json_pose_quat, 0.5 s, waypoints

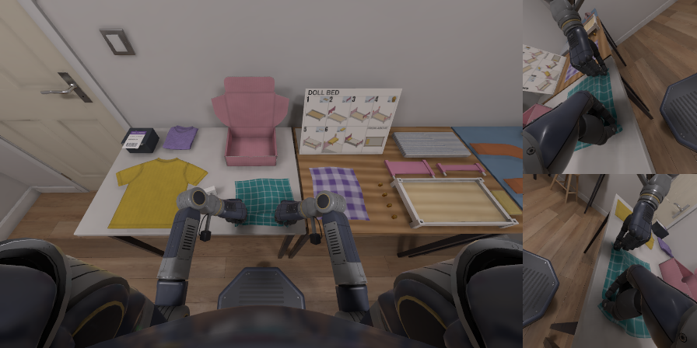R 337 -88 794, 0 0 -100, 22 98 0, 0, tips 15 38 124, 16 57 124, 6 44 74, -10 40 66, -21 39 59. L 342 89 794, 0 0 -100, -18 98 0, 0, tips 15 -41 123, 16 -55 125, 7 -43 71, -10 -41 63, -21 -40 57. Base. Head 0 56. Camera 103 0 1486, 56 0 -83, 0 -100 0
{"right": {"position": [0.337, -0.088, 0.794], "rotation": [0.002, 0.111, 0.994, -0.001], "gripper": 0.000, "thumb": [0.015, 0.038, 0.124], "index": [0.016, 0.057, 0.124], "middle": [0.006, 0.044, 0.074], "ring": [-0.010, 0.040, 0.066], "little": [-0.021, 0.039, 0.059]}, "left": {"position": [0.342, 0.089, 0.794], "rotation": [0.002, -0.090, 0.996, -0.002], "gripper": 0.000, "thumb": [0.015, -0.041, 0.123], "index": [0.016, -0.055, 0.125], "middle": [0.007, -0.043, 0.071], "ring": [-0.010, -0.041, 0.063], "little": [-0.021, -0.040, 0.057]}, "base": [0.000, 0.000, 0.000], "head": [0.000, 0.978]}

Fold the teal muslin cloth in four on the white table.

{"right": {"position": [0.321, -0.091, 0.792], "rotation": [0.001, 0.111, 0.994, 0.002], "thumb": [0.018, 0.059, 0.115], "index": [0.020, 0.037, 0.116], "middle": [0.006, 0.044, 0.071], "ring": [-0.010, 0.040, 0.063], "little": [-0.020, 0.039, 0.056]}, "left": {"position": [0.325, 0.090, 0.793], "rotation": [-0.001, -0.093, 0.996, 0.002], "thumb": [0.016, -0.043, 0.123], "index": [0.017, -0.053, 0.125], "middle": [0.007, -0.043, 0.068], "ring": [-0.010, -0.041, 0.061], "little": [-0.021, -0.040, 0.056]}, "head": [-0.003, 0.979]}
